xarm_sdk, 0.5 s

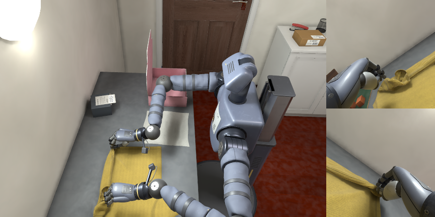R 614 126 845, 56 5 -83, 82 7 56, 0, tips 15 42 123, 21 54 126, 4 54 125, -12 49 122, -28 51 110. L 547 410 894, 53 4 -85, -85 -7 -53, 0, tips 15 -57 117, 24 -50 124, 4 -52 124, -13 -52 122, -28 -54 109. Base. Camera 293 864 1879, 7 -71 -70, -99 -11 1
right.set_servo_cartesian([614.5, 126.1, 845.4, 145.9, -0.1, 94.8])
right.set_gripper_position(0)
right.move_thumb(15.3, 42.0, 122.6)
right.move_index(21.4, 54.4, 125.5)
right.move_middle(3.8, 54.0, 124.8)
right.move_ring(-12.2, 49.5, 121.9)
right.move_little(-27.8, 51.5, 109.5)
left.set_servo_cartesian([546.7, 410.2, 894.1, -148.1, 0.1, -85.4])
left.set_gripper_position(0)
left.move_thumb(14.8, -57.1, 116.6)
left.move_index(24.2, -50.3, 124.0)
left.move_middle(3.6, -51.9, 124.0)
left.move_ring(-12.5, -51.9, 121.7)
left.move_little(-27.7, -53.8, 109.1)
base.move(0.0, 0.0, 0.0)

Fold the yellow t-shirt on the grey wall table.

right.set_servo_cartesian([614.7, 126.3, 845.1, 146.0, -0.1, 94.8])
right.move_thumb(16.8, 54.2, 117.6)
right.move_index(20.5, 45.4, 122.3)
right.move_middle(4.2, 50.9, 123.6)
right.move_ring(-12.2, 49.9, 121.9)
right.move_little(-27.7, 51.4, 109.5)
left.set_servo_cartesian([568.9, 398.8, 893.7, -154.6, 0.2, -85.0])
left.set_gripper_position(126)
left.move_thumb(13.1, -30.8, 122.5)
left.move_index(22.8, -64.7, 128.0)
left.move_middle(3.6, -62.1, 125.5)
left.move_ring(-12.5, -62.9, 121.6)
left.move_little(-27.7, -64.6, 109.1)
